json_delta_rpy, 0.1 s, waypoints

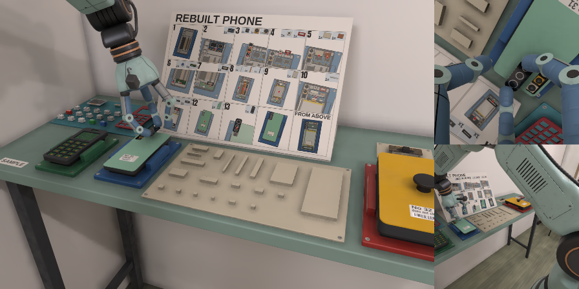R 548 82 60, 3 -31 -95, -8 95 -31, 39, tips 0 -27 147, 24 14 147, -25 14 147. Camera -39 -345 397, 79 38 -48, 42 -91 -2

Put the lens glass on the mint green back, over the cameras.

{"arm": {"position": {"x": -3.4, "y": 24.7, "z": -11.8}, "rotation": {"roll": 0.2, "pitch": 0.1, "yaw": 0.0}, "grip": 0.25, "thumb": {"thumb_x": 0.0, "thumb_y": 0.3, "thumb_z": -0.2}, "index": {"index_x": -2.7, "index_y": -0.6, "index_z": -0.6}, "middle": {"middle_x": 1.9, "middle_y": 0.3, "middle_z": -0.7}}}
